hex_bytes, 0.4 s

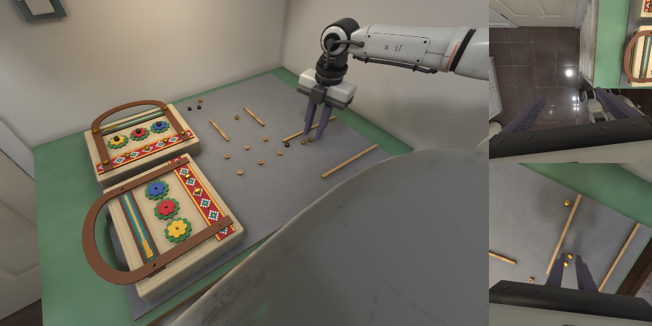R 198 447 516, 0 100 0, 74 0 -67, 26. L -430 241 -44, 0 100 0, 75 0 66, 128. Base. Head -41 48. Camera 488, 0 75 67, 100 0 0

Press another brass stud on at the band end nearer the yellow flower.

7FD8068C1800800800CCC800800800800800800000800800800800800
